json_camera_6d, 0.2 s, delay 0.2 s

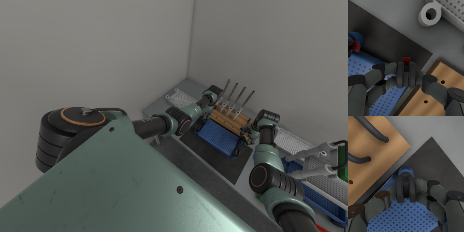R 443 145 743, 0 57 82, 12 81 -57, 23, tips 0 -20 145, 12 20 146, -12 20 147. L 228 4 843, 0 57 82, 23 -80 55, 23, tips 0 21 145, 12 -20 146, -12 -19 146. Base. Head 37 55. Camera 768, 0 -57 -82
{"right": {"position": [0.443, 0.145, 0.743], "rotation": [0.992, -0.101, 0.069, 0.123, 0.814, -0.568], "gripper": 0.023, "thumb": [0.000, -0.020, 0.145], "index": [0.012, 0.020, 0.146], "middle": [-0.012, 0.020, 0.147]}, "left": {"position": [0.228, 0.004, 0.843], "rotation": [-0.973, -0.192, 0.131, 0.232, -0.799, 0.555], "gripper": 0.023, "thumb": [0.000, 0.021, 0.145], "index": [0.012, -0.020, 0.146], "middle": [-0.012, -0.019, 0.146]}, "base": [0.000, 0.000, 0.000], "head": [0.653, 0.960]}

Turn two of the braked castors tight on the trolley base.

{"right": {"position": [0.445, 0.136, 0.734], "rotation": [0.994, -0.090, 0.064, 0.111, 0.818, -0.565], "gripper": 0.031, "thumb": [0.000, -0.025, 0.145], "index": [0.012, 0.024, 0.147], "middle": [-0.012, 0.025, 0.147]}, "left": {"position": [0.231, -0.003, 0.832], "rotation": [-0.970, -0.201, 0.138, 0.244, -0.797, 0.553], "gripper": 0.031, "thumb": [0.000, 0.025, 0.146], "index": [0.012, -0.025, 0.147], "middle": [-0.012, -0.024, 0.147]}, "base": [0.000, 0.000, 0.000], "head": [0.653, 0.960]}
